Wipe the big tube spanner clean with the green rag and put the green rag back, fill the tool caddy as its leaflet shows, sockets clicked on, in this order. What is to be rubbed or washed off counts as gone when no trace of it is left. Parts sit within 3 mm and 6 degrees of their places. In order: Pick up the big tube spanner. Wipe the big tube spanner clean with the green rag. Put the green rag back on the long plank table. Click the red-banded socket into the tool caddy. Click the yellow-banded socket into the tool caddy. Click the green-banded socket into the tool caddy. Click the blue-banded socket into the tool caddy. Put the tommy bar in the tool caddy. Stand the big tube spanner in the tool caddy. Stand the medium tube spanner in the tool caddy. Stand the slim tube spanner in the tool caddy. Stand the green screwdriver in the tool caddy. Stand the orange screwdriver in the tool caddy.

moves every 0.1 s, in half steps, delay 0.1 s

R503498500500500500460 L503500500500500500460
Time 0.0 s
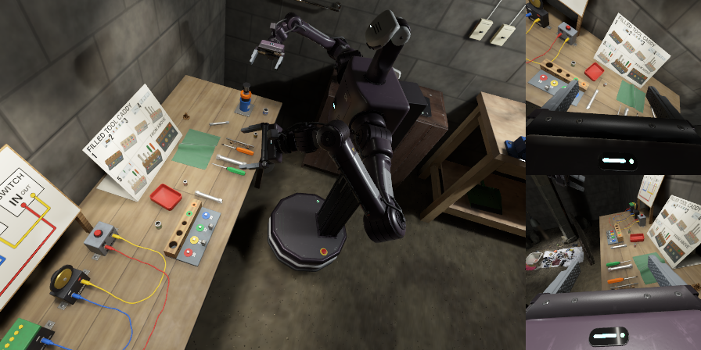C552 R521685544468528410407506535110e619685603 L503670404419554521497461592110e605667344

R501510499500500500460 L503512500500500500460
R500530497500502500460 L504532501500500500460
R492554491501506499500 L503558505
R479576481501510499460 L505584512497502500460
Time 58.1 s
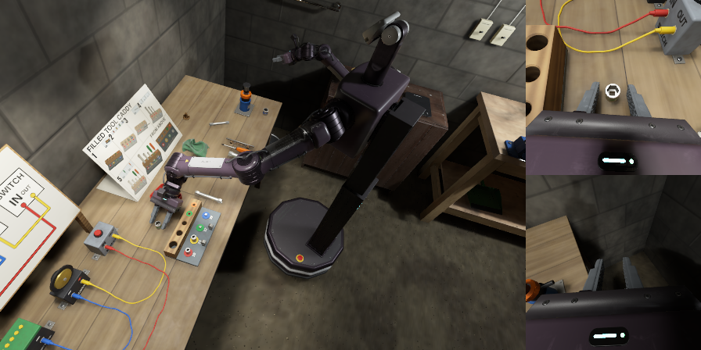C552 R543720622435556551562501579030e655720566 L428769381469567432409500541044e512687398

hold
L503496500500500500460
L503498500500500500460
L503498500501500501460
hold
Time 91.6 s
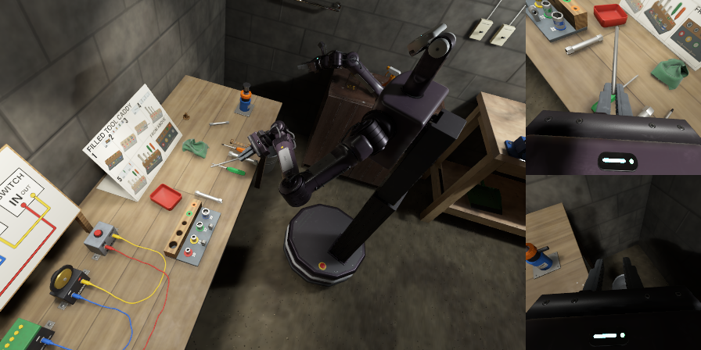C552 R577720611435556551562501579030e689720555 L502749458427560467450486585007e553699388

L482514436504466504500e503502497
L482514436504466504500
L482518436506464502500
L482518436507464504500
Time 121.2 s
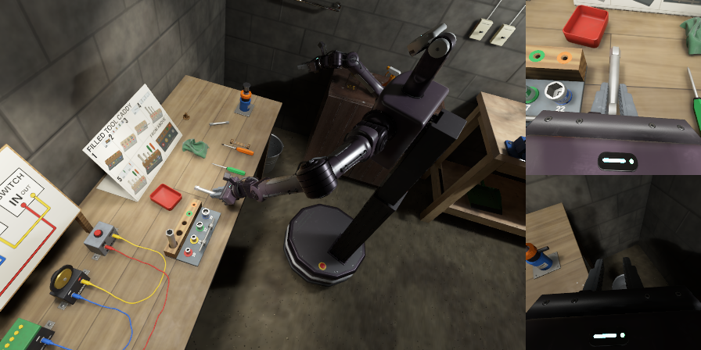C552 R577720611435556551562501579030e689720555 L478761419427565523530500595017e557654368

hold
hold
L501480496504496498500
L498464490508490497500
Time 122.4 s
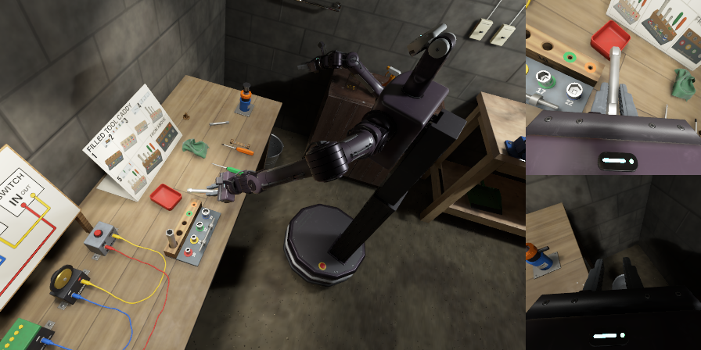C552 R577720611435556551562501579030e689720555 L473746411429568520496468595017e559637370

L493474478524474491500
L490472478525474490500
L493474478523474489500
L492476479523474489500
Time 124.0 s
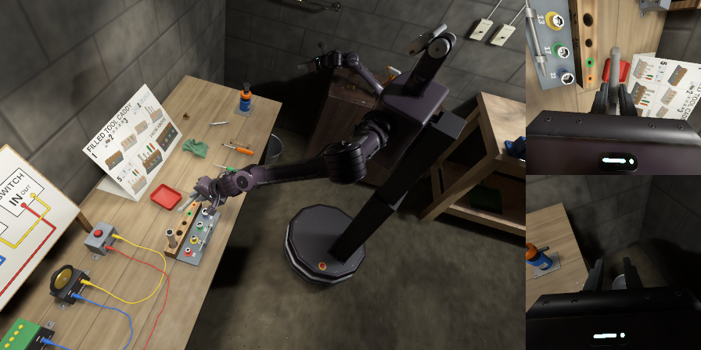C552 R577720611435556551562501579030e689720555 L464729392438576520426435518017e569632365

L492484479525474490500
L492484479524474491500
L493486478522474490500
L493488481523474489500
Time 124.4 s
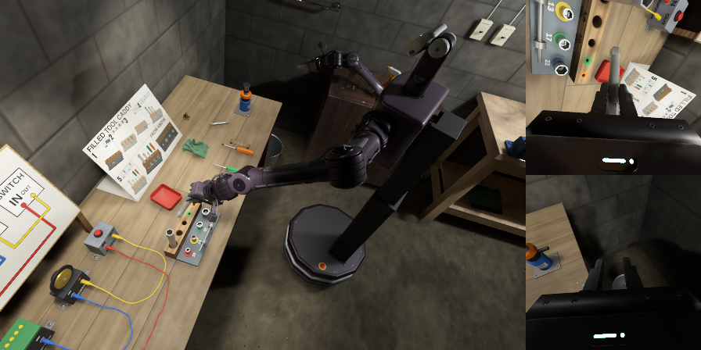C552 R577720611435556551562501579030e689720555 L461726387440577522420441490017e570634363

L493490481525474490500
L492490479525474490500
L492490479523474489500
L492492479523474489500
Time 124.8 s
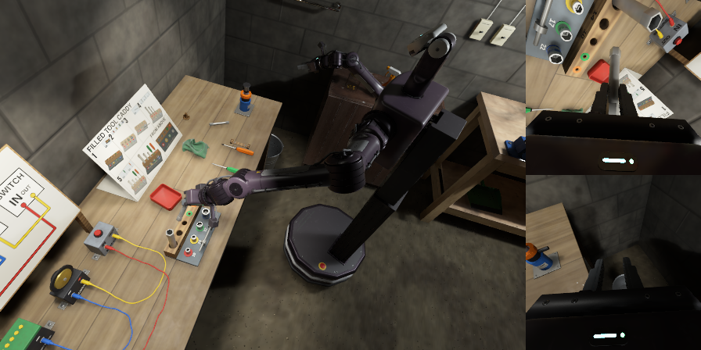C552 R577720611435556551562501579030e689720555 L459724383442578525420452464017e570637362

L492492479525474490500
L493496481525474490500
L492500479522474490500
L492502479522474490500
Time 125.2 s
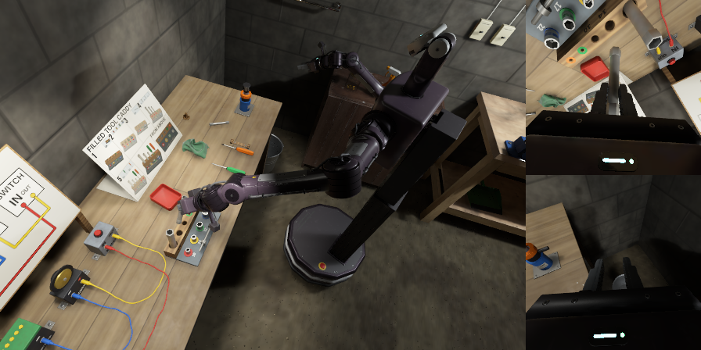C552 R577720611435556551562501579030e689720555 L456724378444578528426468440017e569641361

L490506481525472490500
L493514481525472490500
L493528481523474489500
L492538482522476490500
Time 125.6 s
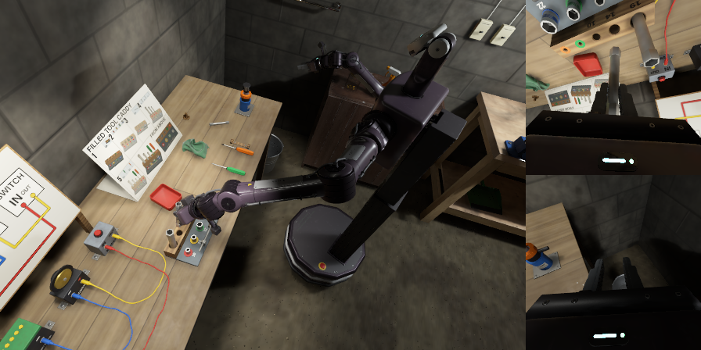C552 R577720611435556551562501579030e689720555 L454726374444577531439487422017e567647361

L495544488514484493500
L500538494507492498500
L504520498
hold
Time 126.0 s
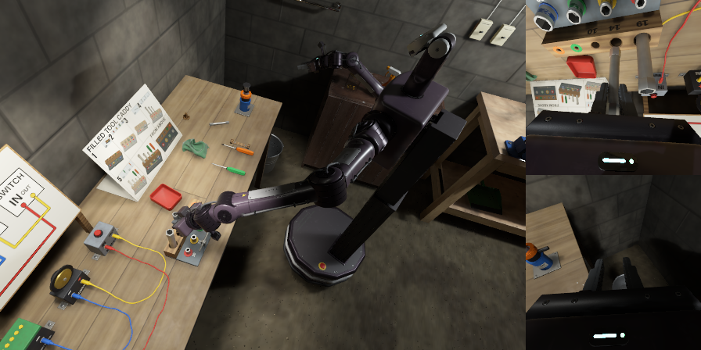C552 R577720611435556551562501579030e689720555 L452736371444576533449499414017e564654362

L506496500
hold
hold
hold
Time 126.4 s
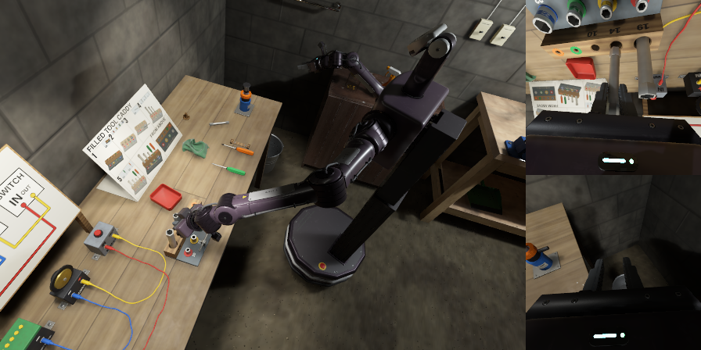C552 R577720611435556551562501579030e689720555 L452736371444576532449499414017e564654362

L503504500
L501508499
L503512500
L503514500
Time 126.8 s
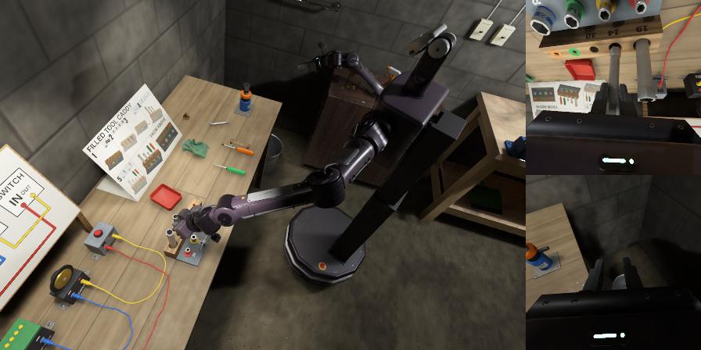C552 R577720611435556551562501579030e689720555 L452738370444576532449499414017e563655362

L504520498
L504528498
L504536501
L503538500
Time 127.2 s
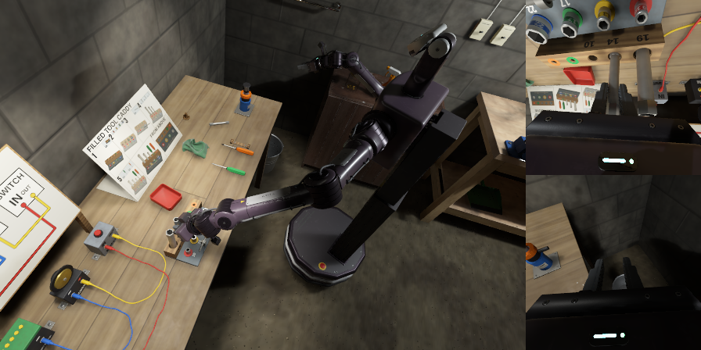C552 R577720611435556551562501579030e689720555 L452744370444576533449499414017e562658363

L503530500
L504518501
L504506501
hold
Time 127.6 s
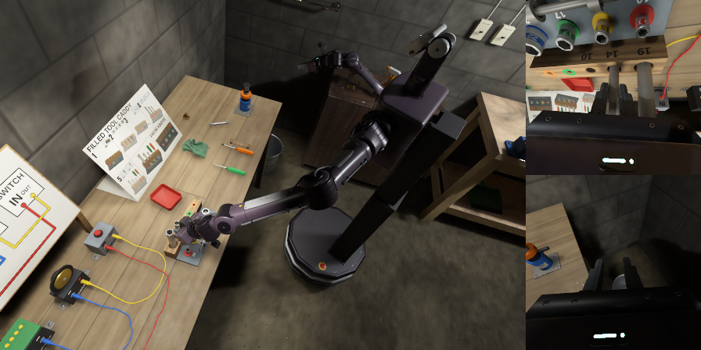C552 R577720611435556551562501579030e689720555 L452750370444576533449499414017e560661364

hold
hold
L504502498500500500510
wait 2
L501498501
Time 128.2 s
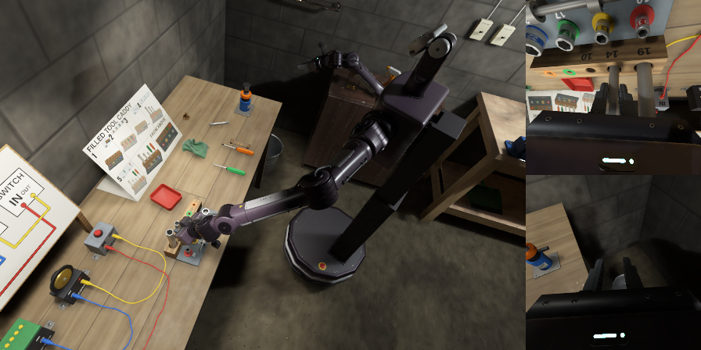C552 R577720611435556551562501579030e689720555 L452750370444576533449499414024e560662364

hold
hold
hold
hold
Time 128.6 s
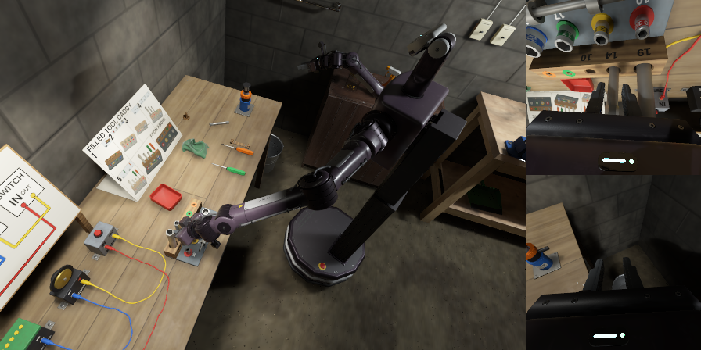C552 R577720611435556551562501579030e689720555 L452750370444576533449499414027e560662364

hold
R523500504500500500497 L512482495
R545500510 L522462490
R570500517 L532444485500500500500
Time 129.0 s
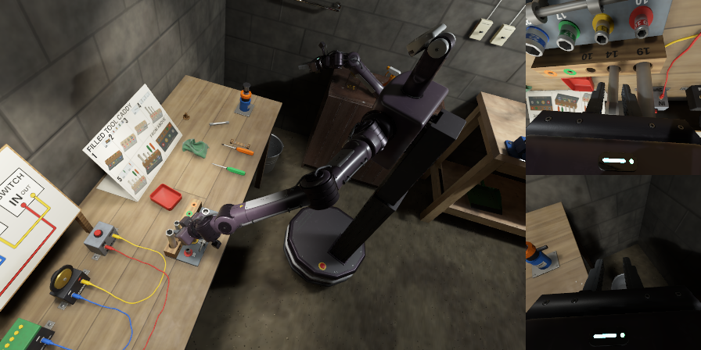C552 R580721612435556551562501579030e690720555 L453748370444576532449499414027e560660364

R585500519e554496487 L535436488
R572502515e542498486 L531436514
R546502511 L520442547
R522502509 L506454575
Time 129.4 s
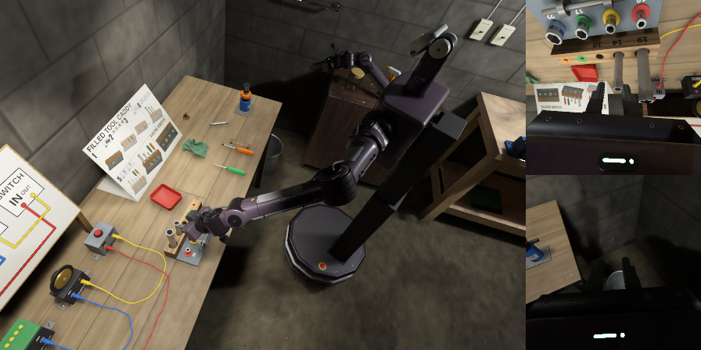C552 R595721615434556551562501579027e701719552 L459735371444576532449499414027e567648360

L499464592
L498470599
L498472599
L498474599
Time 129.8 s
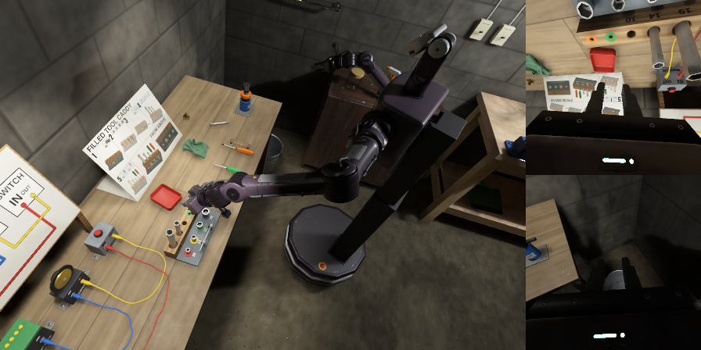C552 R596721616435556551562501579027e703719552 L458728391444576532449499414027e569645360

L498476599
L493478598
L492480594
L495486573
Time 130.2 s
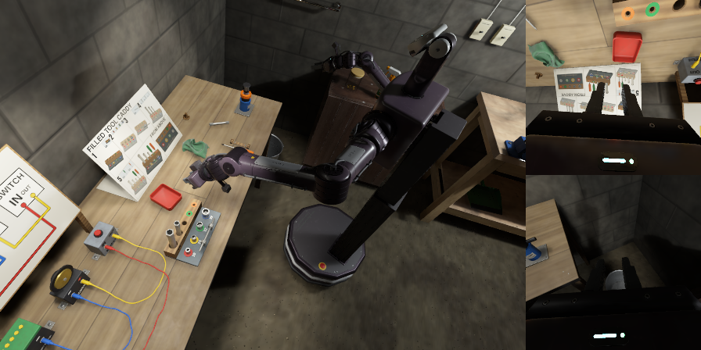C552 R596721616435556551562501579027e703719552 L456723413444576532449499414027e564650362

L499490547
L501492523
hold
hold
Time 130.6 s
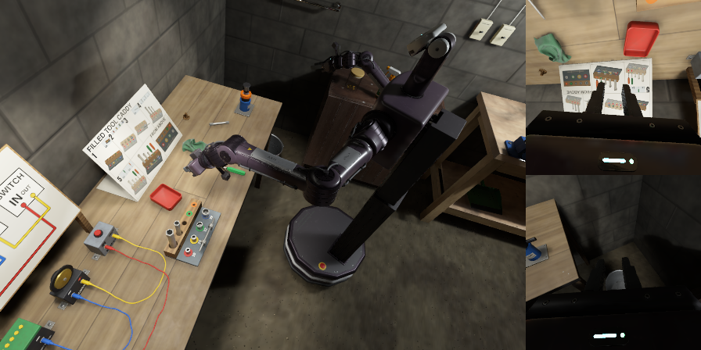C552 R596721616435556551562501579027e703719552 L455721422444576532449499414027e560656364

hold
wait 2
L504500501
hold
hold
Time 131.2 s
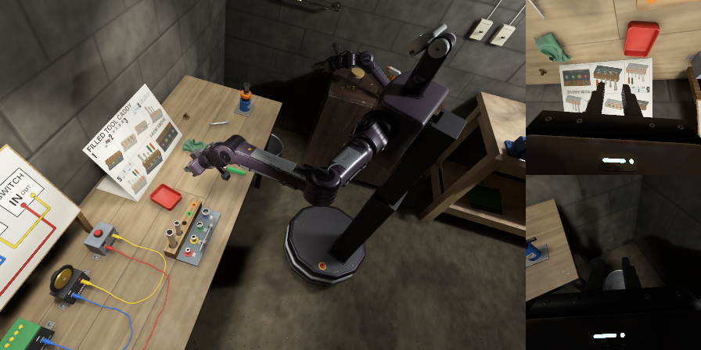C552 R596721616435556551562501579027e703719552 L455722422444576533449499414027e560657364

hold
B501502501
B504508505
B509516511
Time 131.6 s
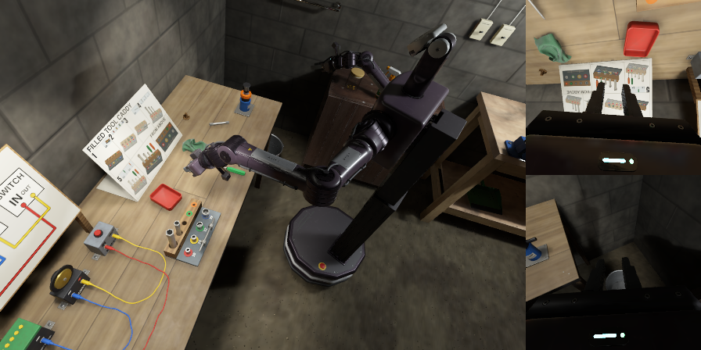C552 R595721616435556550561501579027e703719552 L455721421444576532449499414027e560657364

B514525517
B518533522
B521540527
B524546531
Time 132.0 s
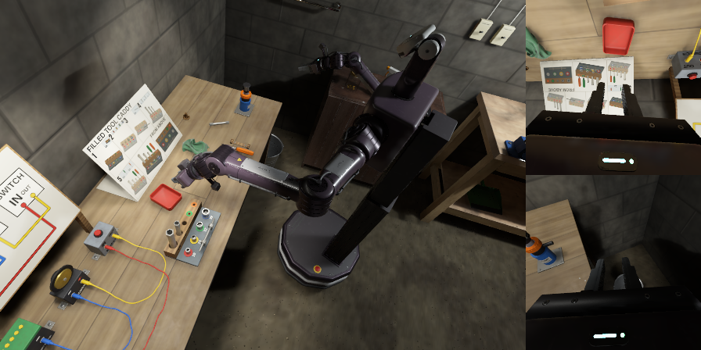C552 R574721607432556546557501582027e687719550 L445722405442576529454499411027e553657355

B527552534
B529556537
B530558539
B530559540
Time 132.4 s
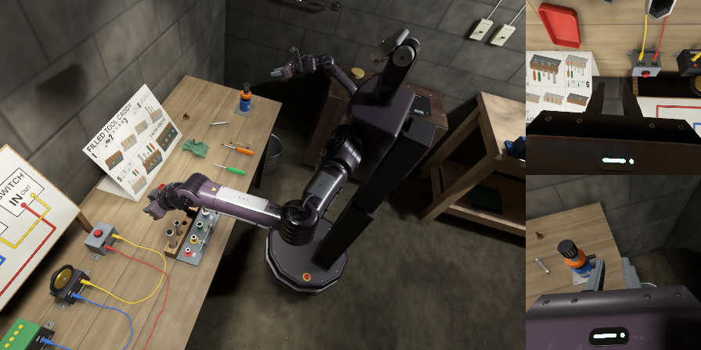C552 R533721586427556539548501588027e654719542 L427721371439576522464499407027e541657334

B531560540
B530558539
B529556537
B527552535
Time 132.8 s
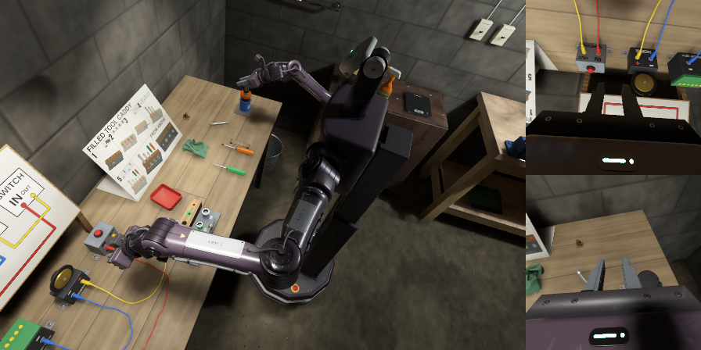C552 R491721557423557530537501593027e617719528 L412722330437576515476500403027e530656309

B525547532
B522541528
B518535523
B514527518
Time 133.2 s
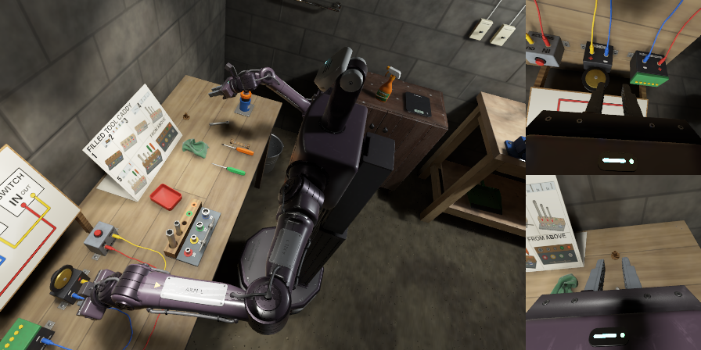C552 R461721531421557523528500596027e588719514 L403722299436576509485500401027e523656287

B510519512
B506510507
hold
hold
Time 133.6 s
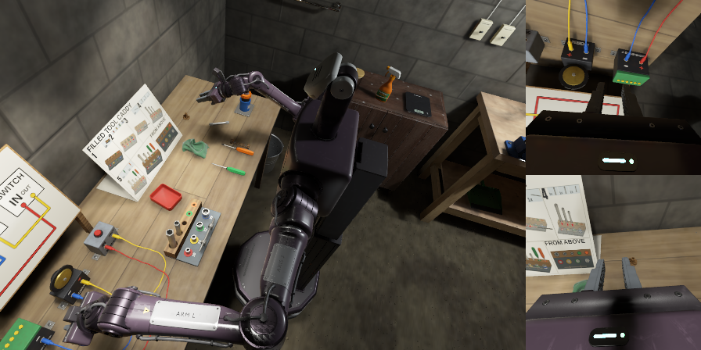C552 R451721522420557520524500597027e576719507 L401722287436576507488500401027e521656277

hold
hold
hold
hold
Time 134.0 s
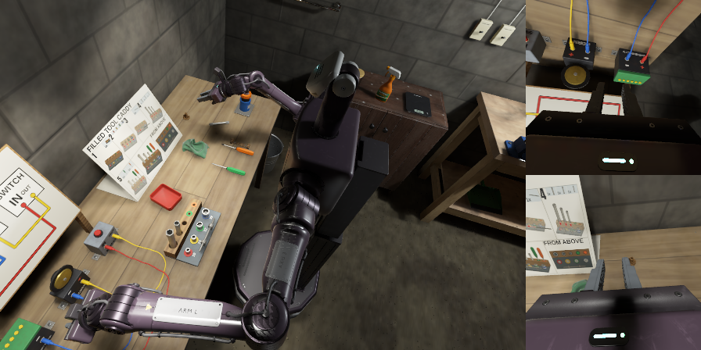C552 R452721523420556520525501597027e576719507 L402721288436576507488499401027e521657278

hold
hold
hold
hold
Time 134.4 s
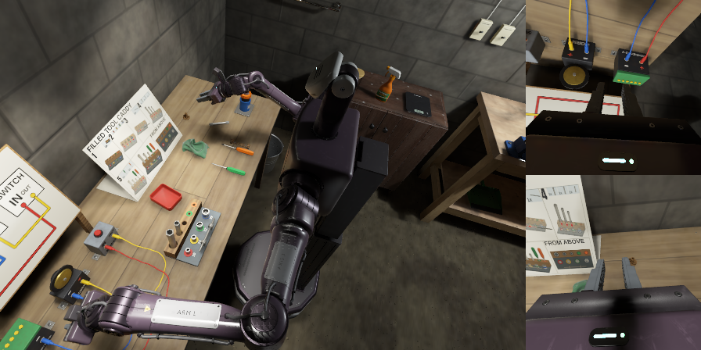C552 R452721522420556520524501597027e576719507 L402722288436576507488499401027e521657278

R510510506500494500500
R519522512500486497500
R531540522501478496500
R541554529501472496500
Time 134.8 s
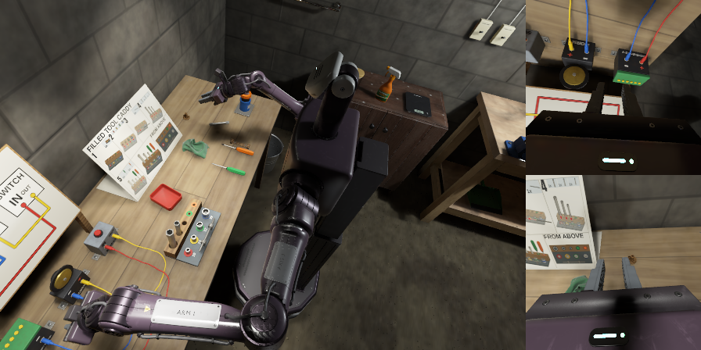C552 R454724524419558514517500598027e578718508 L401722288436576507488500401027e521657278

R544562531500468494500e533488505
R544566531500468494500e522488509
R544572531500468494500e516484512
R546576530500468494500e508480518
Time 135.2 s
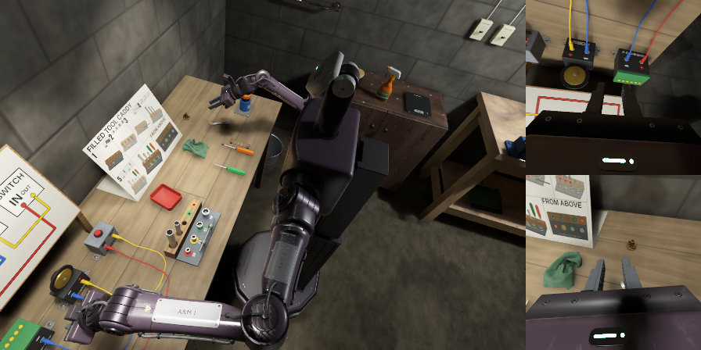C552 R463739531421561495494500600027e586715509 L402722288436576507488499401027e521657278

R543574527500470494500e500480518
R538572523500474494500
R524556516500484497500
R512538508501494499500
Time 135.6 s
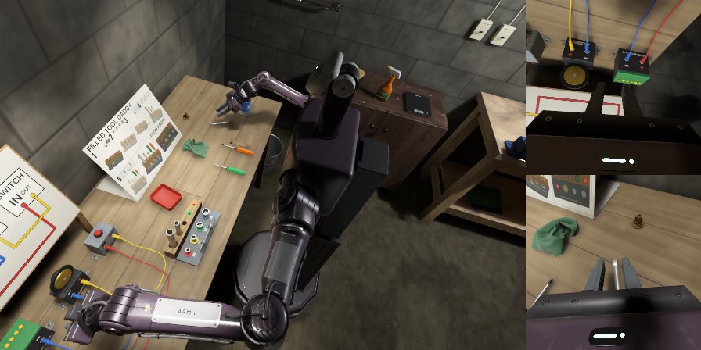C552 R472755536426564479473501596027e587711513 L402722288436576507488499401027e521657278

R507518501501498499500
hold
R503500500500500500500
hold
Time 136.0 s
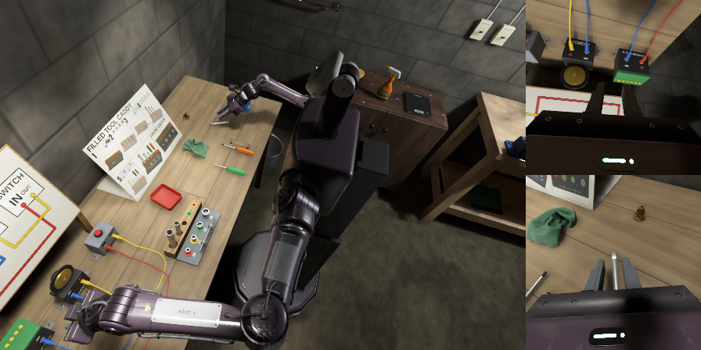C552 R472759537427564478471500596027e587711513 L402722288436576507488499401027e521657278

R504502501
R514514505
R525528508
R522538506
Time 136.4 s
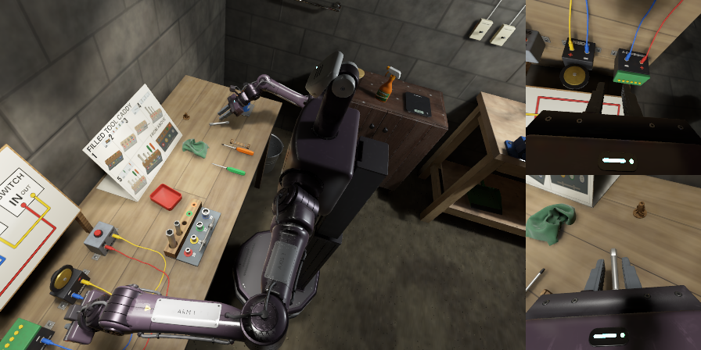C552 R474761538427564478471500596027e587711513 L402722288436576507488499401027e521657278

R513544501
R506540500
R501530501
R501516501
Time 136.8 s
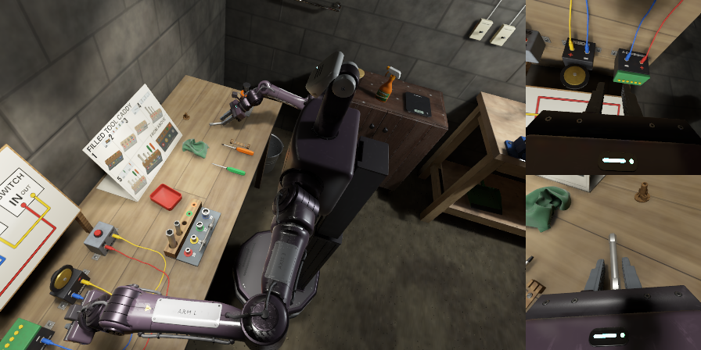C552 R476770538427564478471500596027e588712512 L402722288436576507488499401027e521657278

hold
hold
R503498500500500500473
hold
hold
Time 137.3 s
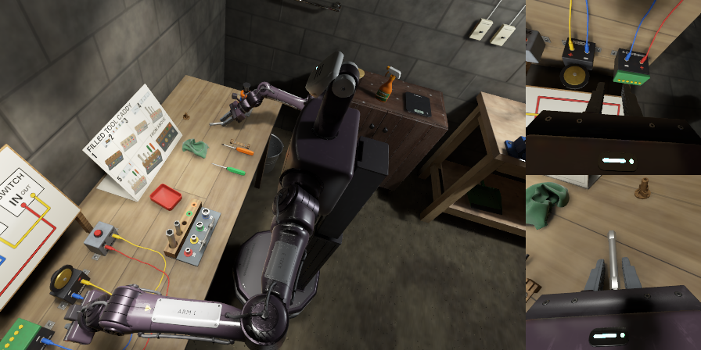C552 R476772538427564478471500596027e587712511 L402722288436576507488499401027e521657278

hold
hold
hold
hold
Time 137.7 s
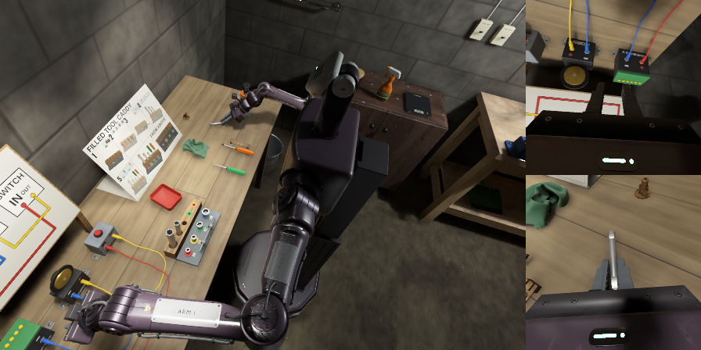C552 R476772538427564478471500596012e587712512 L402722288436576507488499401027e521657278

hold
R503478500
R503458500
R503452500
R501458501
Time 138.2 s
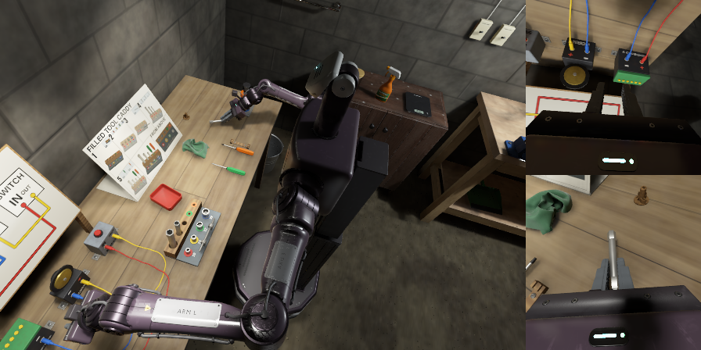C552 R477766538427564478471500596012e589711512 L402722288436576507488499401027e521657278

R500474500
hold
R503498500
hold
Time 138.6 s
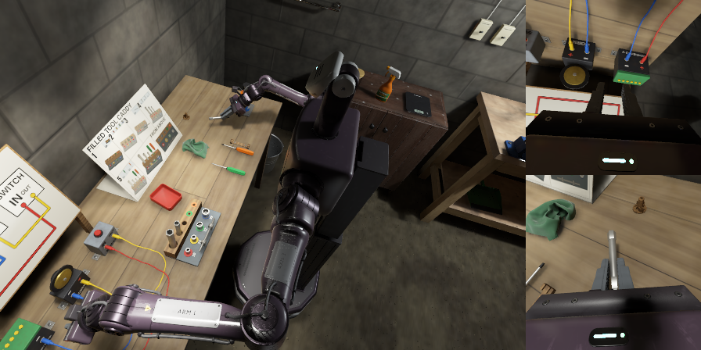C552 R476761538427564478471500596012e589710513 L402722288436576507488499401027e521657278

R501496499
R499482489497504497500
R498468475493508493500
R496460451488514489500
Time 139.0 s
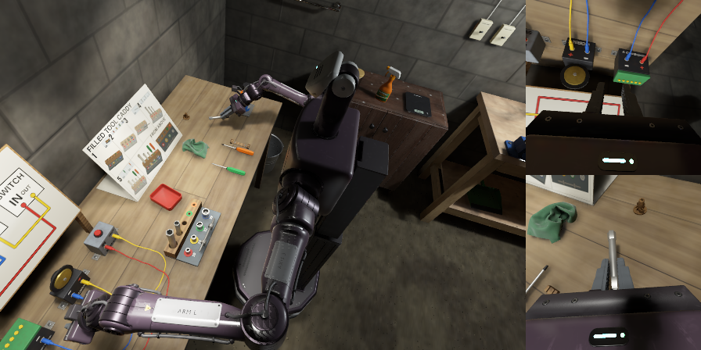C552 R476759536427565478473502596012e590710513 L402722288436576507488499401027e521657278

R491456431485520484500
R489458421482524481500e487516491
R488462420480524480500e477516493
R489468418479524481500e472506502
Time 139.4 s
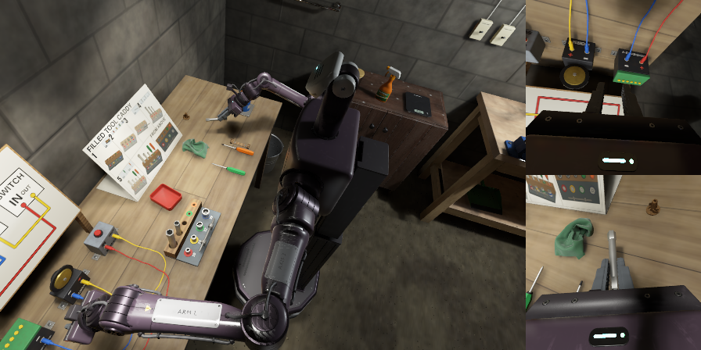C552 R474750521433572481490517598012e590712511 L402722288436576507488499401027e521657278

R489470421479524481500e471486520
R489472421479524481500e468472533
R491472420480522480500e460458542
R491474420480524480500e453454541
